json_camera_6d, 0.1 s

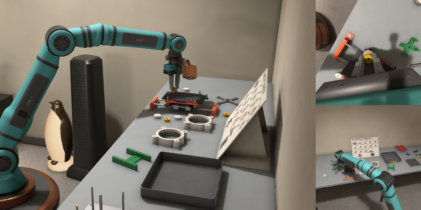R 83 -93 1943, -2 94 35, 80 -20 57, 24. Base. Camera 687, 2 -94 -35
{"arm": {"position": [0.083, -0.093, 1.943], "rotation": [-0.598, -0.294, 0.745, 0.801, -0.197, 0.565], "gripper": 0.024}, "base": [0.000, 0.000, 0.000]}

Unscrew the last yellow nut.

{"arm": {"position": [0.083, -0.093, 1.943], "rotation": [-0.947, -0.131, 0.294, 0.321, -0.327, 0.889], "gripper": 0.019}, "base": [0.000, 0.000, 0.000]}
